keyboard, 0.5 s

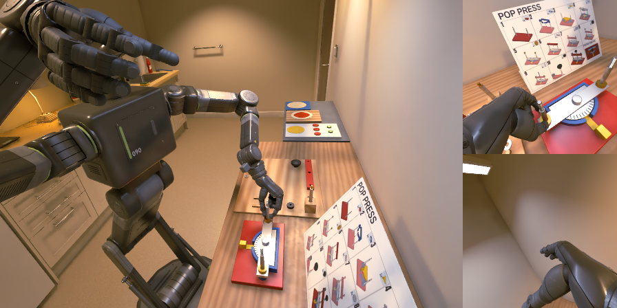R -84 31 263, 91 39 -11, -4 -18 -98, 96, tips 15 -12 123, 21 106 124, 4 106 125, -13 107 122, -28 104 102. L 72 638 646, -21 91 -36, -92 -6 38, 2, tips 16 -34 124, 20 -59 125, 6 -43 74, -10 -40 66, -21 -39 59. Base. Camera 716, -5 50 86, 100 10 0

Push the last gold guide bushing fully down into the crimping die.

R> a1 r1 w1 L> a2 f8 s1 i1 j3 x1 thumb -2 -2 0 index 2 1 1
